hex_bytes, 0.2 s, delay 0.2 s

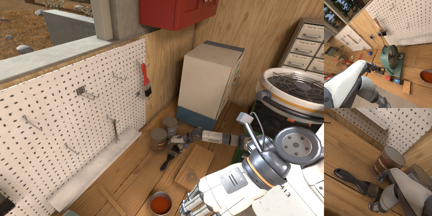R 127 905 719, -8 99 -7, -85 -4 53, 67, tips 15 6 124, 24 87 125, 7 87 126, -10 40 66, -21 39 59. L 126 402 173, 0 100 0, 97 0 24, 96, tips 15 12 123, 21 -106 124, 4 -106 125, -13 -107 122, -28 -104 102. Camera 1809, 3 61 79, 100 -5 0

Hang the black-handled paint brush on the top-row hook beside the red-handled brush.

7F980B80E8008008004ED800800800800800800800800800800800800800800800800800800800800800000800800800800800800800800800800800800800800800
